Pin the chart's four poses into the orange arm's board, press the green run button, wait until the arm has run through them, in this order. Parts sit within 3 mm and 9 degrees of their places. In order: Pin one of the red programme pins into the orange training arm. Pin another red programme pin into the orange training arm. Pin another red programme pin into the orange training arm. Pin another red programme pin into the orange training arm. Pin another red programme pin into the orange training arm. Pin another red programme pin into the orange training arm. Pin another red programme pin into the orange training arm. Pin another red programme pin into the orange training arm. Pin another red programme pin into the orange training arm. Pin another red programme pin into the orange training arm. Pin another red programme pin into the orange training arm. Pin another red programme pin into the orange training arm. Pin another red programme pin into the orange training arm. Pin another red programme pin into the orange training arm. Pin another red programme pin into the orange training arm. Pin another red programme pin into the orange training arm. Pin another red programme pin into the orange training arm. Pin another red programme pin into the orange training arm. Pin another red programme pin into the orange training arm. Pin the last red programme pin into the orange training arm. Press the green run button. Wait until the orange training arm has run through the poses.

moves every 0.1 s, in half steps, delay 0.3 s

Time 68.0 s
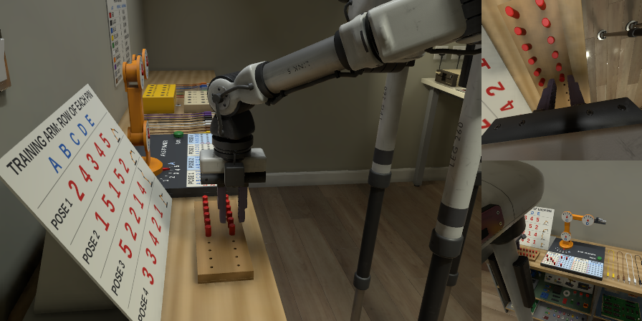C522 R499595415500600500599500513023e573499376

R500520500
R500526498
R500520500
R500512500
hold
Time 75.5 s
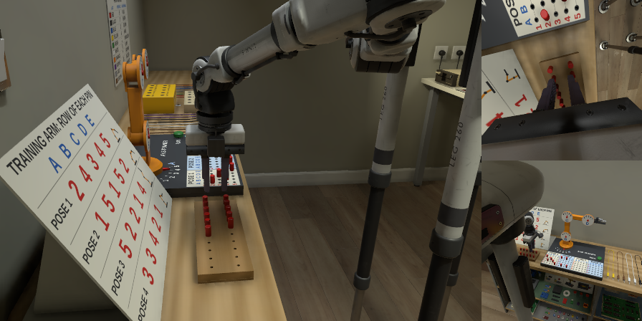C522 R490591436500600501599500513024e551496379

R495514444
R496520472
R500518492
hold
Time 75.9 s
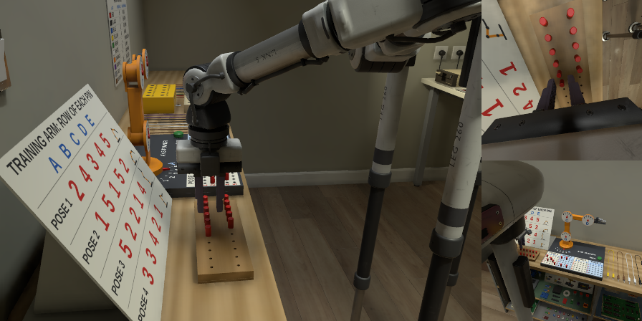C522 R489592416500600500599500513024e562496377

hold
R500500500
hold
R500508502
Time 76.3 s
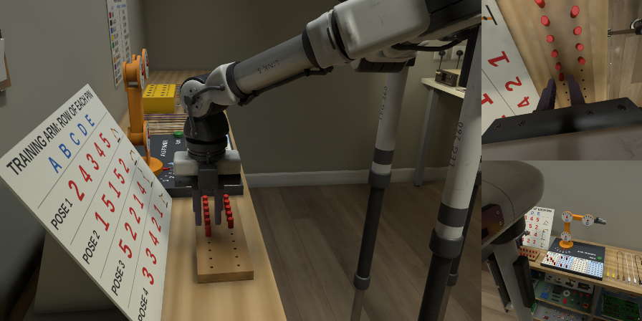C522 R488595413500600500599500513024e563498376

R500520502
R498526502
R498520500
R500512500
hold
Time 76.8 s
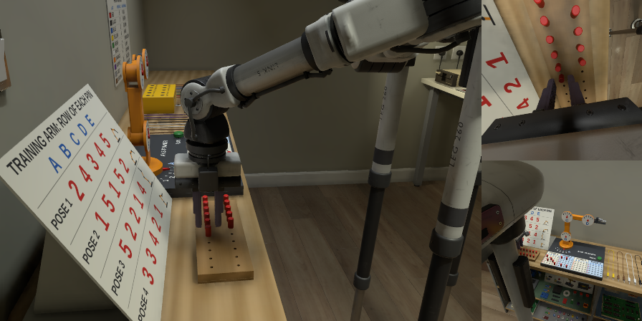C522 R488597413500600500599500513024e562499376

hold
R500500500500500500476
hold
hold
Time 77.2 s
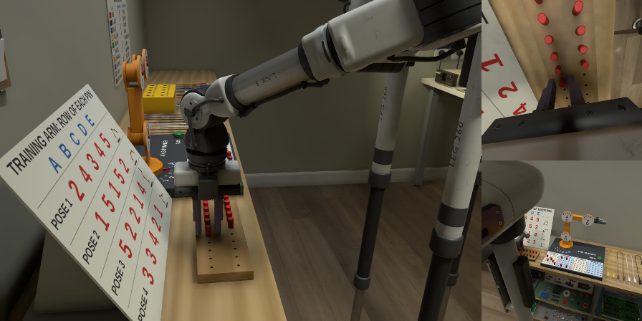C522 R488600413500600500599500513024e561501376

hold
hold
hold
hold
hold
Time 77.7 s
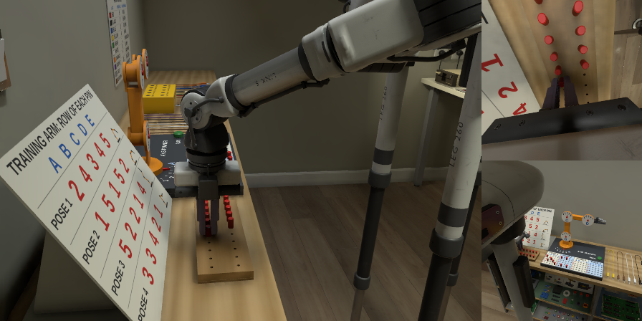C522 R488600413500600500599500513010e561501376

R500476500
R500450504
R499436518
R496442538e502490502
R494464568e480516497
R492488595e446518503
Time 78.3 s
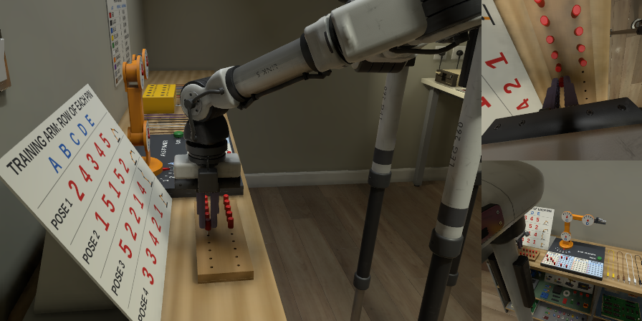C522 R488595413500600500599500513010e562498376

R490500611
R493500613
R493500613
R492500611502500500500
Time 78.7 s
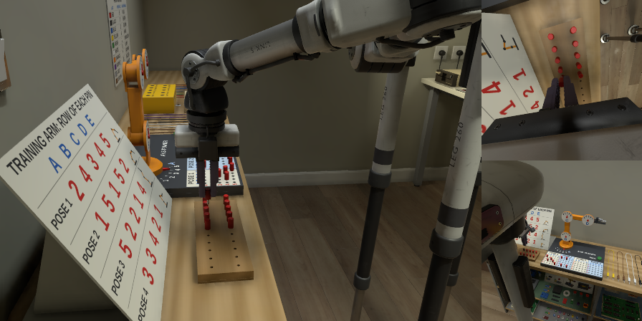C522 R487587427500600500599500513010e557498377

R492500611
R492500611
R492500611
R492500611
